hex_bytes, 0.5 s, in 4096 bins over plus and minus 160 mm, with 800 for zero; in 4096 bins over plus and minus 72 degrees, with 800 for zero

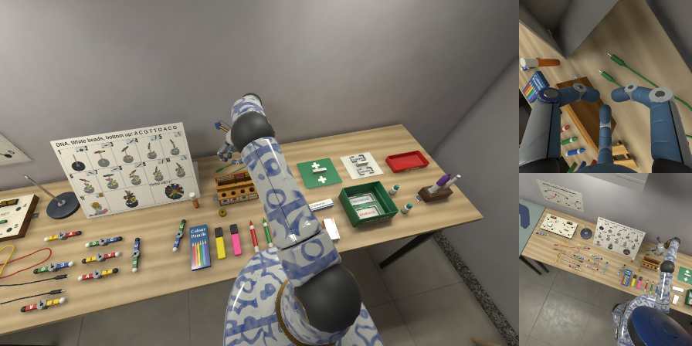R -122 724 608, -37 90 -25, 74 45 50, 20, tips 0 -18 133, 16 9 133, -16 9 133. Base. Head -14 53. Camera 812, 0 80 60, 100 0 0

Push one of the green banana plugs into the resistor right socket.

80185590E8047F6806DBE800800800800800800800800800800800800800800
